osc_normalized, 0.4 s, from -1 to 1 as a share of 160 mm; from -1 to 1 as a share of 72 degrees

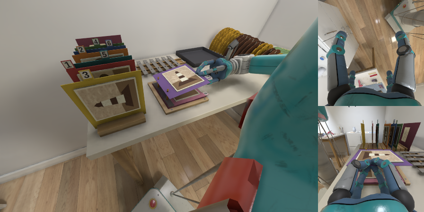R 277 -409 47, 38 92 -1, 66 -28 -70, 1, tips 0 -7 123, 8 0 124, 0 8 122, -8 0 122. L 343 467 347, 0 1 -100, 0 -100 -1, 126, tips 0 73 123, 73 0 123, 0 -73 123, -73 0 123. Base. Head -45 46. Camera 133 -57 247, 49 -49 -72, -71 -71 0

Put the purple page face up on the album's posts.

[0.003, 0.010, -0.119, -0.062, 0.033, 0.000, 1.00, 0.000, 0.000, 0.000, 0.000, 0.000, 0.000, 0.000, 0.000, 0.000, 0.000, 0.000, 0.000, 0.000, 0.000, 0.000, 0.000, 0.000, 0.000, -1.00, 0.000, 0.000, 0.000, 0.000, 0.000, 0.000, 0.000, 0.000, 0.000, 0.000, 0.000, 0.000, 0.000, 0.000, 0.000, 0.000, 0.000]
